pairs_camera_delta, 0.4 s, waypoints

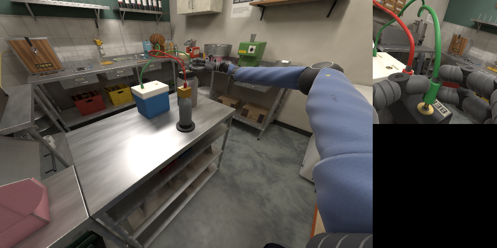R 22 -421 891, -99 -10 12, 15 -77 62, 8, tips 0 -17 157, 15 13 162, -15 13 161. Base. Camera 1342, 0 -80 -60

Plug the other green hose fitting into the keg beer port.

position x=-1 y=+1 z=+2 rotation rx=+0.0 ry=-0.1 rz=+0.1 grip=-8 thumb thumb_x=+0 thumb_y=+18 thumb_z=-10 index index_x=+0 index_y=-18 index_z=-11 middle middle_x=+0 middle_y=-19 middle_z=-11 | base forward=+0 left=+0 turn_left=+0.0
